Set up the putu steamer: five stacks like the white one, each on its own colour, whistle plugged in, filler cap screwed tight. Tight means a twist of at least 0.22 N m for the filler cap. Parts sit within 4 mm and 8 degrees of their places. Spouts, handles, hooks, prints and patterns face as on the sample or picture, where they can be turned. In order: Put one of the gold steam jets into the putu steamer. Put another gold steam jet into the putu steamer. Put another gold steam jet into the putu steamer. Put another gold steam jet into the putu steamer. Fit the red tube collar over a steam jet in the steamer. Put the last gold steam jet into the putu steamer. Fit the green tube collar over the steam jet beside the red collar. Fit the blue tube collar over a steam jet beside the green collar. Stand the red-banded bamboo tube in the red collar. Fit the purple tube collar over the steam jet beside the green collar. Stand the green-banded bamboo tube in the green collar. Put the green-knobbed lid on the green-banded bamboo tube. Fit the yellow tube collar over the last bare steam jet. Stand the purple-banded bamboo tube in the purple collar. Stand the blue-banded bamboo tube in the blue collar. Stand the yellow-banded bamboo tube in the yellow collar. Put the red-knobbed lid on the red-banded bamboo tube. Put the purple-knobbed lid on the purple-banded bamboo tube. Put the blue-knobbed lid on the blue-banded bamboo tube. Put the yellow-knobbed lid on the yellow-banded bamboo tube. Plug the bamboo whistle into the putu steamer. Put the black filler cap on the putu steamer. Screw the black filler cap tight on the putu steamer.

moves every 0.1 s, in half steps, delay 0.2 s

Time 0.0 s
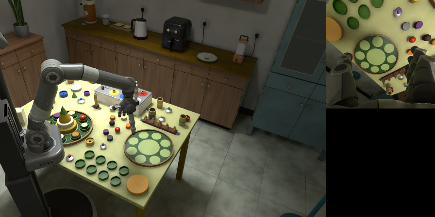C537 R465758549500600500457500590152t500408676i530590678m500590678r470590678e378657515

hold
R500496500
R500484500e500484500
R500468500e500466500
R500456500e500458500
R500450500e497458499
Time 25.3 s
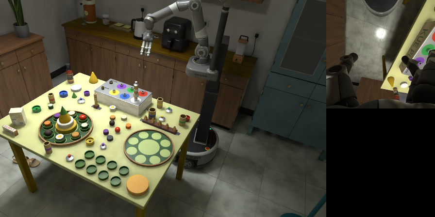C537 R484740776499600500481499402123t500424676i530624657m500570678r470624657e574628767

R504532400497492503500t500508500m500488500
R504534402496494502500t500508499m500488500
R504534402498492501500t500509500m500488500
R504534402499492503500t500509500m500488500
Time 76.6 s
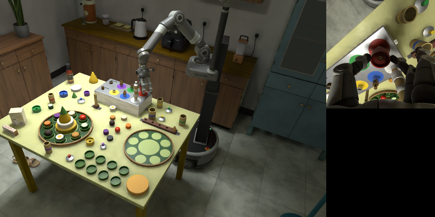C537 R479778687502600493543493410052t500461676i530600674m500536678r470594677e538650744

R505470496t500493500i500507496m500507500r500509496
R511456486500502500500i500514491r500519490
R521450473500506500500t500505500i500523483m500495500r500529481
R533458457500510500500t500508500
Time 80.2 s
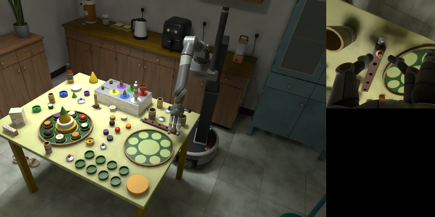C537 R546803600499600494484494402040t500468676i530623659m500531678r470625657e564676682

R500528500t500505500m500496500
R500518500t500505500m500496501
Rt500505500
Rt500505500m500495500r500501499
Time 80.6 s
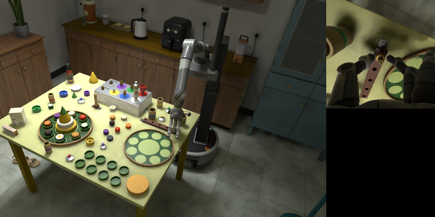C537 R546811600499600494484494402032t500472676i530622660m500527678r470624657e563680680

R500500500t500505500m500495500
Rt500501500m500498500
Rt500503499m500495498r500501499
Rt500506498i500499501m500490496r500497502
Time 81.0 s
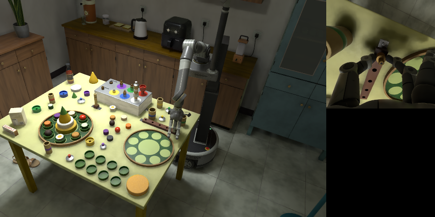C537 R546811600499600494484494402024t500476676i530622660m500523679r470623658e563681680

R500498500t500509497i500495504m500486495r500493506
R500488500i500492507r500491507
R500472500t500509497i500491507r500493505
R501454502i500493505r500494504
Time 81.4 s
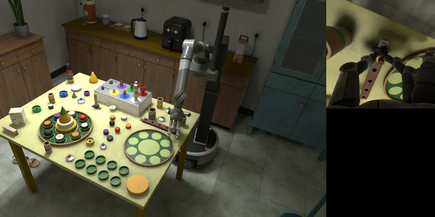C537 R546811600499600494484494402022t500476676i530618663m500522678r470616664e563681680

R501438502i500495504r500494504
R500428500i500497502r500493504
R500428500
R500442500r500495503
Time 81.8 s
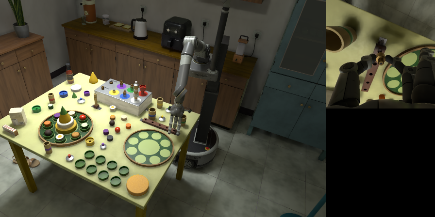C537 R546800600499600494484494402022t500477676i530610669m500522678r470609670e564675683

R501460502r500494503
R500480500
hold
Ri500502499r500496502
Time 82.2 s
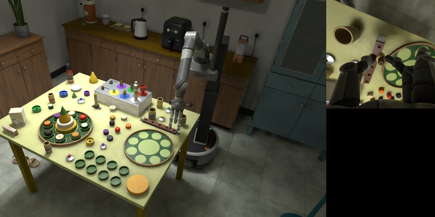C537 R546789600499600494484494402022t500477676i530606671m500522678r470601674e566668686

hold
hold
B504500500
B511500500
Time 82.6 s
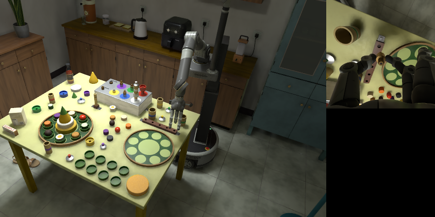C537 R546789600499600494484494402022t500477676i530607671m500522678r470597676e566668686

B519500500
R496498502499500498500 B526500499
B534500499
B541500499
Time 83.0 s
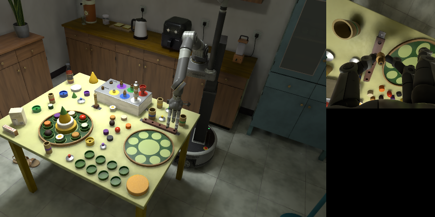C537 R540789601499600494484494402022t500477676i530608670m500522678r470596676e562668687

B546500499
B551500498
B557500498
B561500498
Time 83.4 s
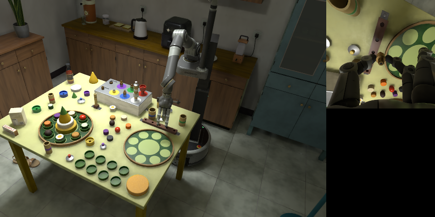C537 R522789606499600494483494402022t500477676i530608670m500522678r470596676e544668692

B565500498
B567500498
B569500499
B569500499
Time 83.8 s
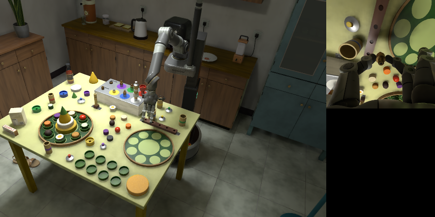C537 R494789614499600494483494402022t500477676i530608670m500522678r470596676e518668700

B569500498
B568500498
B567500498
B565500498
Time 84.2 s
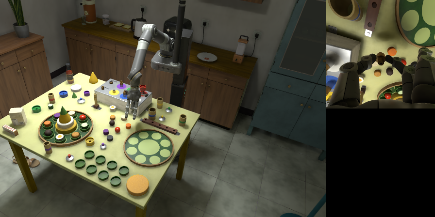C537 R467789621499600494482494402022t500477676i530608670m500522678r470596676e488668708

B561500498
B556500499
B551500499
B546500499
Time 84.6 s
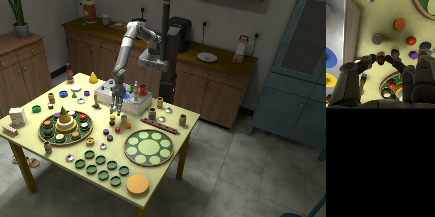C537 R435789630499600494482494402022t500477676i530608670m500522678r470596676e459668716

B540500499
B533500499
B526500499
B518500500
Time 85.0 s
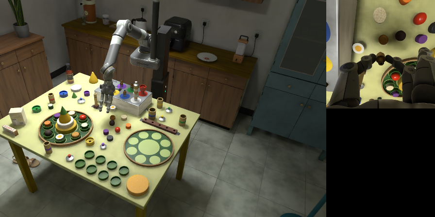C537 R416789636499600494482494402022t500477676i530608670m500522678r470596676e439668722

B511500500
B505500502
B507500510
B515500523
